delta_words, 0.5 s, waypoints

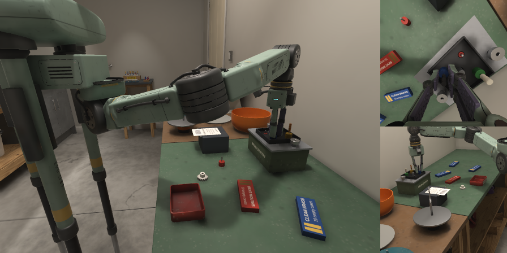R 290 253 626, 0 100 0, 63 0 78, 19. Base. Camera 382, -1 35 94, 100 2 0

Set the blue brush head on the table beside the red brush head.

R left 21 up 33 near 8 tipaway 0 close 19 B500500500
